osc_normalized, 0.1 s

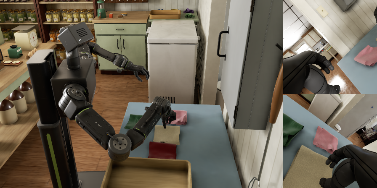R 511 -89 850, 2 1 -100, 48 88 1, 31, tips 13 18 104, 20 61 105, 5 61 105, -8 34 56, -18 33 50. L 407 319 926, 47 -16 -87, -82 28 -50, 34, tips 12 -16 104, 20 -62 106, 5 -63 105, -8 -34 55, -18 -33 50. Base. Camera 379 -1286 1675, 0 88 -47, 100 -2 -3

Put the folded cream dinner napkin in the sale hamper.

[0.016, 0.070, -0.034, -0.016, 0.012, 0.065, 0.24, 0.000, 0.000, 0.000, 0.000, 0.000, 0.000, 0.000, 0.000, 0.000, 0.000, 0.000, 0.000, 0.000, 0.000, 0.000, 0.000, 0.000, 0.000, 0.000, 0.000, 0.000, 0.14, 0.000, 0.000, 0.000, 0.000, 0.000, 0.000, 0.000, 0.000, 0.000, 0.000, 0.000, 0.000, 0.000, 0.000, 0.000, 0.000, 0.000, 0.000]
